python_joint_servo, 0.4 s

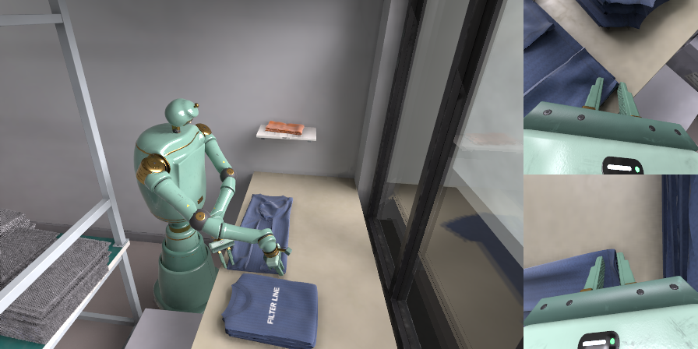R joints 63 18 -59 39 77 -66 -154, 661 -227 817, 33 15 -93, 15 -98 -11, 23. L joints 63 -24 -110 56 41 -57 -101, 414 -261 817, 50 -42 -76, -71 -70 -8, 27. Torso joints 364. Base. Camera 877 -1266 1877, -25 85 -47, 96 29 1
right.servo_j([1.096, 0.315, -1.038, 0.687, 1.350, -1.147, -2.692])
right.gripper.move(0.023)
left.servo_j([1.095, -0.411, -1.920, 0.985, 0.711, -0.993, -1.757])
left.gripper.move(0.027)
torso.move(0.364)
base.move(0.000, 0.000, 0.000)

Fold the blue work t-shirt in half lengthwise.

right.servo_j([1.097, 0.302, -1.036, 0.662, 1.352, -1.140, -2.707])
right.gripper.move(0.015)
left.servo_j([1.096, -0.410, -1.923, 0.970, 0.721, -0.982, -1.774])
left.gripper.move(0.017)
